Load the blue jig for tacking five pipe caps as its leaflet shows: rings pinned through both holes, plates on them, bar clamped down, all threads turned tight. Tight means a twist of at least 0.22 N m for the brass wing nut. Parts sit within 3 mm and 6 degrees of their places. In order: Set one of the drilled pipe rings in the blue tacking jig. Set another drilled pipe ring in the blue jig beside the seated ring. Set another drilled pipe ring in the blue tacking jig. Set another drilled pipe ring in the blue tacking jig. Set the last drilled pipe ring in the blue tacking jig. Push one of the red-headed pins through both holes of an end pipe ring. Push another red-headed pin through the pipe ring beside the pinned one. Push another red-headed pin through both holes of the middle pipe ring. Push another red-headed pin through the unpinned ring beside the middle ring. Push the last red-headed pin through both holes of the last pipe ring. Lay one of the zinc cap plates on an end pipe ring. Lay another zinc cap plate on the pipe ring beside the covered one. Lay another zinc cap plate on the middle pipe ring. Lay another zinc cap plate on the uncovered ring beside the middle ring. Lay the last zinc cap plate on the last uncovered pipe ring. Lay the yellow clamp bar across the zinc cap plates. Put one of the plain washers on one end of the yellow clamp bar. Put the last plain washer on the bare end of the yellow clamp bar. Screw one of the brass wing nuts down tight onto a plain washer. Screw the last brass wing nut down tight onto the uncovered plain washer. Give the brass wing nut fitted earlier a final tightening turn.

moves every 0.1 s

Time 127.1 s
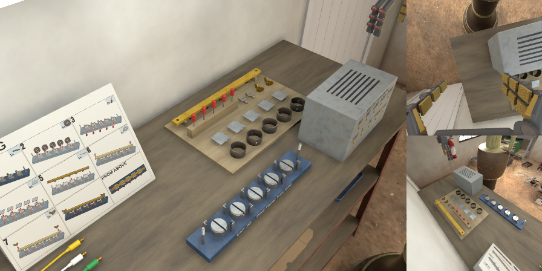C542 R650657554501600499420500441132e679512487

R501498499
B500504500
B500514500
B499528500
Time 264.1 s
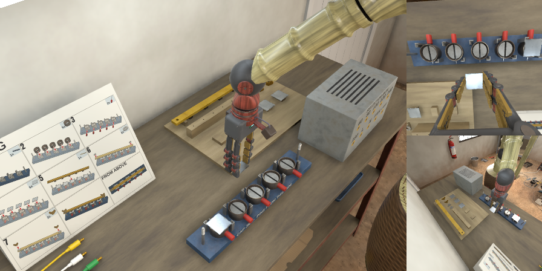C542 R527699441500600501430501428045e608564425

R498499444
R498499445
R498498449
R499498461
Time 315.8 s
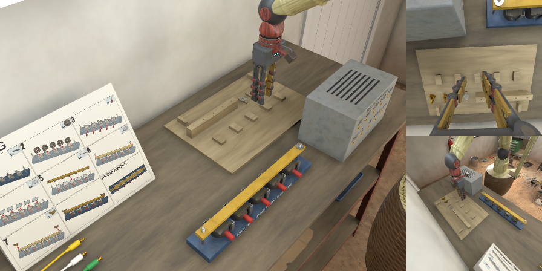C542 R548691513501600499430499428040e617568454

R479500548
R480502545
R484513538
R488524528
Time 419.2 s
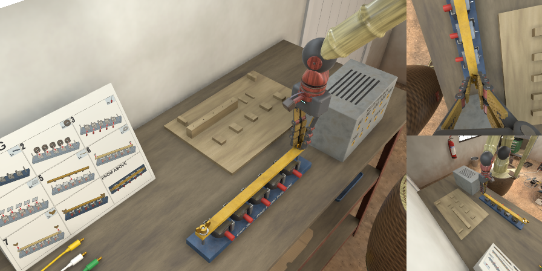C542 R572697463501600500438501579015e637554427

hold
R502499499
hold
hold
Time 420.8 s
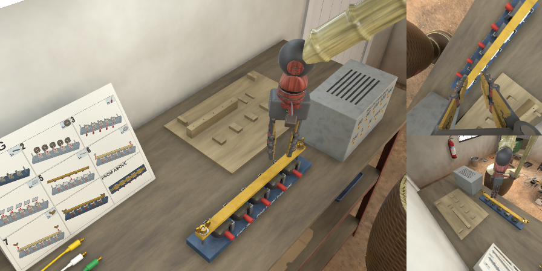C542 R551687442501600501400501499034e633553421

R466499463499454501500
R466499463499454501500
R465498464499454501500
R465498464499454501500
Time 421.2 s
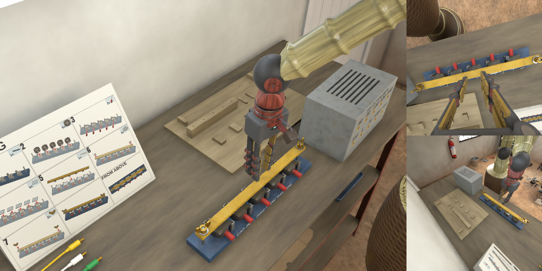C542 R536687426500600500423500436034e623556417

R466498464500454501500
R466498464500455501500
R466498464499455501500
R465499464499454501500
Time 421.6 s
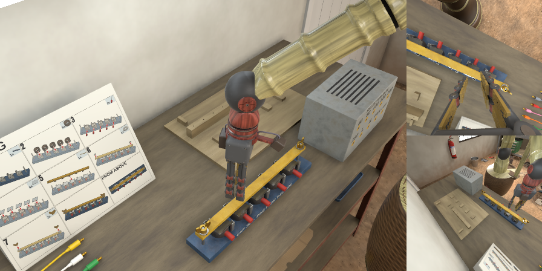C542 R521687411500600500480500402034e612561412

R466499464500455501500
R468498466500457501500
R471498468499460500500
R476500474499467501500
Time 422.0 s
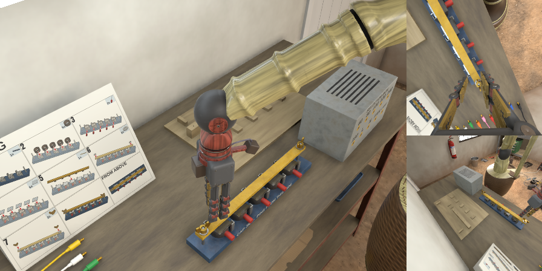C542 R507687396501600500541499409034e601568406

R482501481500475501500
R491503488500484501500
R495505493499491501500
hold
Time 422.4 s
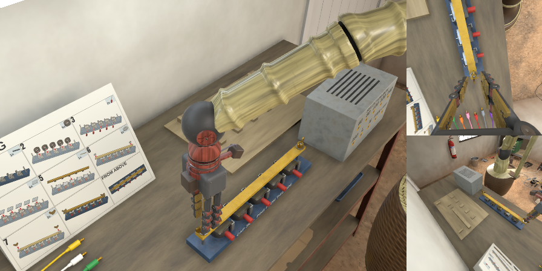C542 R502689391501600500560499420034e596572403

hold
hold
hold
R501501500501504500496
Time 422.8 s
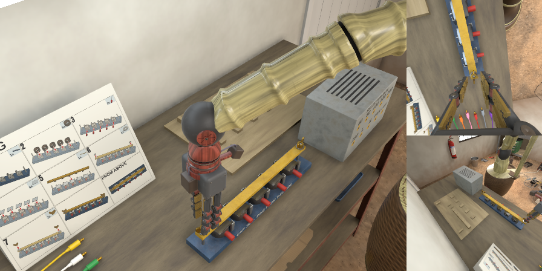C542 R502689392500600500559499419034e596572403

R501504500501508500500
R501508500500509500500
R501510500500508500500
R501512500500505500500
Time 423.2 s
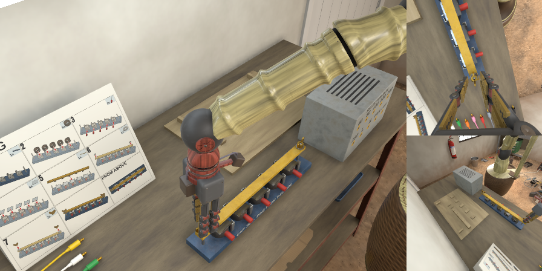C542 R502694392501600500549500413030e594574403

R501512500
R502507500
hold
hold
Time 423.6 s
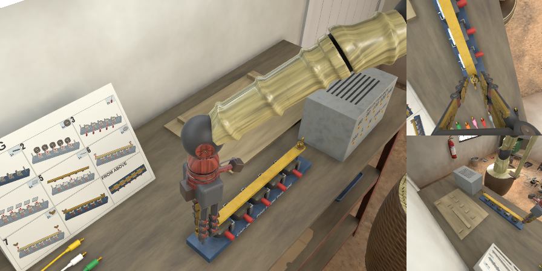C542 R502697392501600500548500412030e593575403

R502498500500500500479
hold
hold
hold
hold
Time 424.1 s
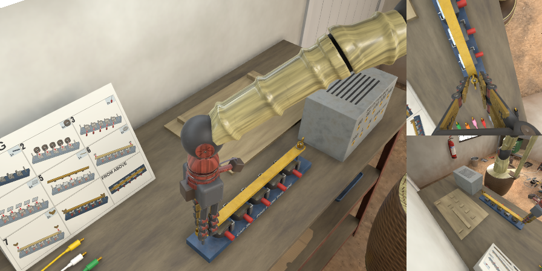C542 R502697392501600500548500412026e593575403

hold
hold
hold
hold
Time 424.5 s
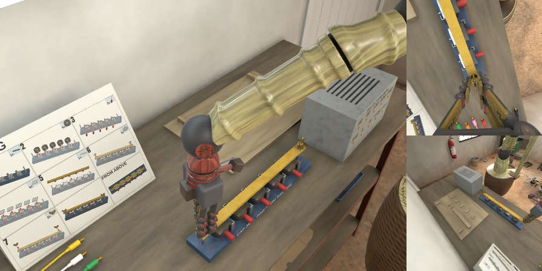C542 R502697392501600500548500412015e593575403

hold
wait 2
R502498499500509500500
R502498499500517500500
R502498500500521500500
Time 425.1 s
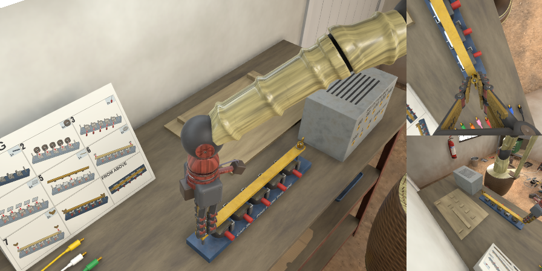C542 R502697392501600500538500407016e593575402

R502498500500521500500
R502498500500521500500
R502498500500522500500
R502498500500522500500
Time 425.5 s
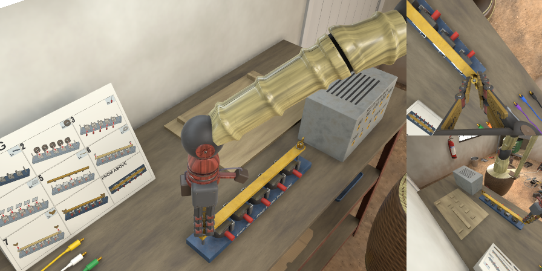C542 R502697392501600500507500400015e593575402

R502498500500520500500
R502498500500515500500
R501498500500511500500
R501498500500509500500
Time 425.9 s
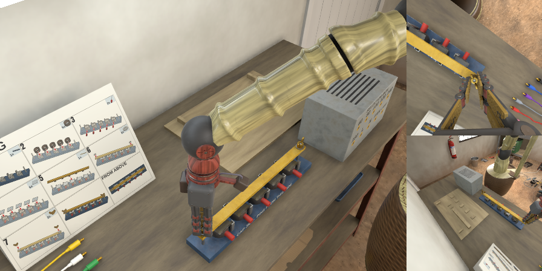C542 R502697392501600501485501401015e593575402

R501498500500508500500
R501498500500508500500
R501498500499508500500
R501498500500499500500
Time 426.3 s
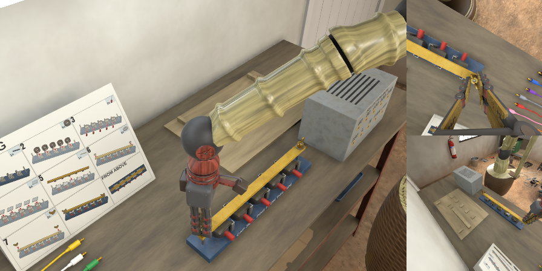C542 R502697392501600501477501403016e593575402

hold
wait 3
R502498500500500500518
hold
hold
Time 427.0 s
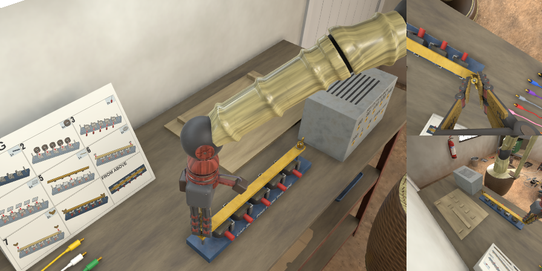C542 R502697392501600501478501402015e593575402

hold
hold
hold
hold
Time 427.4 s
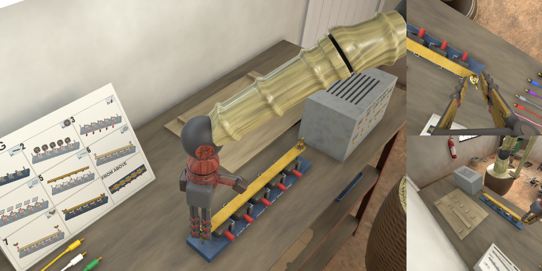C542 R502697392501600501478501402034e593575402

hold
hold
hold
R501488500
R502477500
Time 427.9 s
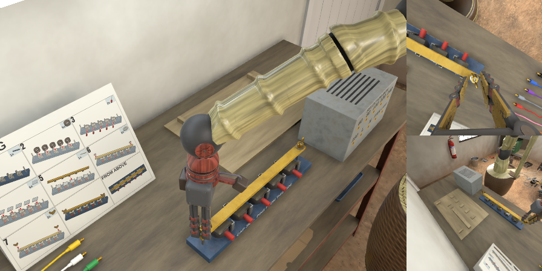C542 R502694392501600501478501402034e593575402

R504462502500503501500
R509454505500507501540
R518453512500516501540
R526459519499524500540
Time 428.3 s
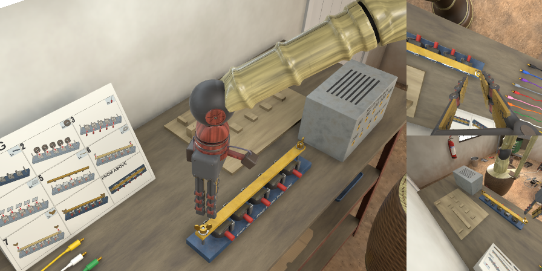C542 R507677395500600501462501407034e603566404

R529468522499528500540
R527475521500527500540
R521483515500520499540
R514488509500513499538
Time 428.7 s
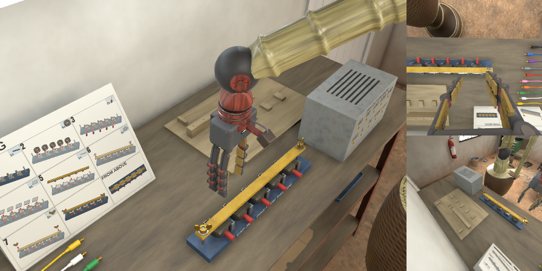C542 R517667403499600500433500425065e614558408

R507494504500507500500
R503498502500502500500
hold
hold
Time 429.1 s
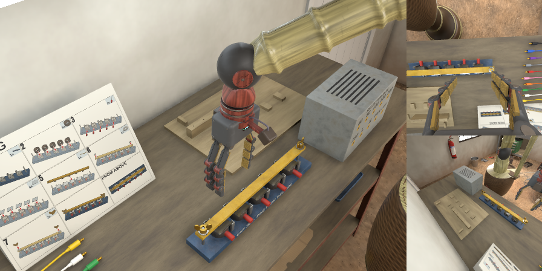C542 R518667404500600500431500428090e616558409

hold
hold
R502498499
hold
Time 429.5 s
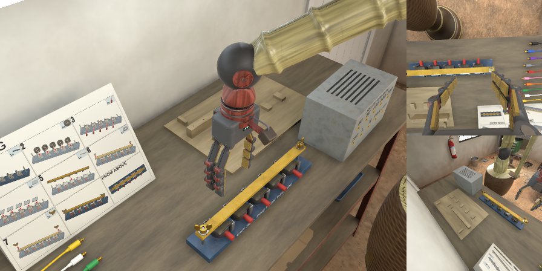C542 R518667404500600500431500428090e616558409

hold
hold
hold
hold
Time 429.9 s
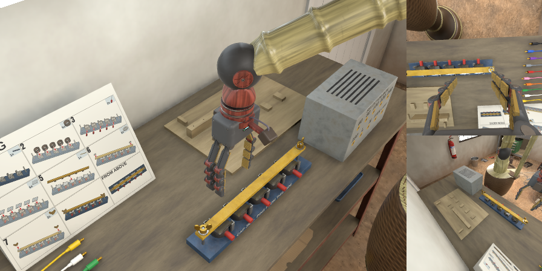C542 R518667404500600500431500428090e616558409

done
